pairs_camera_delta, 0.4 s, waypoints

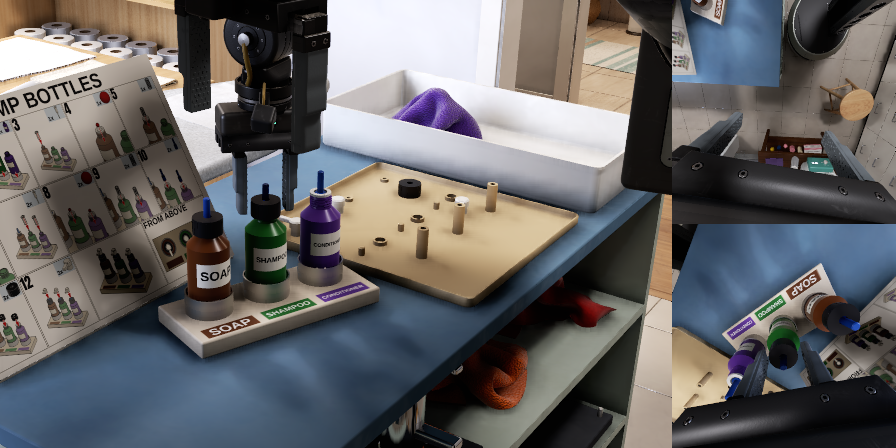R -86 -28 1300, -3 91 41, -96 9 -26, 46. L -64 -81 785, -3 91 40, 71 30 -64, 110. Base. Camera 650, 3 -91 -40

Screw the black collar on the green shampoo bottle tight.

R: position x=+1 y=+0 z=+0 rotation rx=+0.7 ry=-24.5 rz=-10.9 | L: position x=+0 y=+0 z=+0 | base forward=+0 left=+0 turn_left=+0.0
